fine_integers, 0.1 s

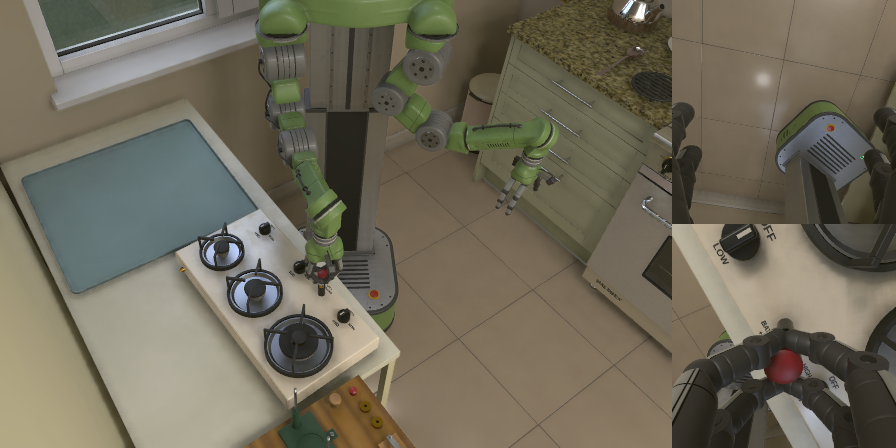R 558 -98 950, 0 -2 -100, 20 -98 2, 0, tips 19 -4 145, 18 7 145, -18 3 145, -18 -5 144. L 228 516 893, 0 0 -100, 66 -75 0, 126, tips 18 74 147, 18 -74 147, -18 -74 147, -18 74 147. Base. Camera 1507 -146 2235, -66 5 -75, 4 100 3
55758,-9812,95004,31094,3196,47,0,1940,-419,14510,1842,698,14464,-1842,292,14472,-1842,-505,14438,22792,51645,89297,-29333,-11164,63,12610,1842,7400,14657,1842,-7407,14654,-1842,-7408,14654,-1842,7408,14654,0,0,0

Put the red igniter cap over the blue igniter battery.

55967,-10071,94127,31049,3191,59,0,1798,600,14007,1842,-837,13733,-1842,-1273,13572,-1842,970,13717,22786,51626,89312,-29332,-11165,47,12610,1842,7401,14657,1842,-7409,14653,-1842,-7409,14653,-1842,7408,14653,-7,-6,0
